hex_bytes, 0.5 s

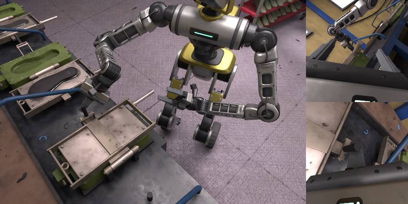R -293 712 559, -64 71 -30, -77 -62 16, 0. L 52 779 697, -92 -37 10, -32 88 36, 110. Camera 876, 0 77 64, 100 0 0

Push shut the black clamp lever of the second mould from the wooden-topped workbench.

8847767C1800800801FFF801801801800801800000
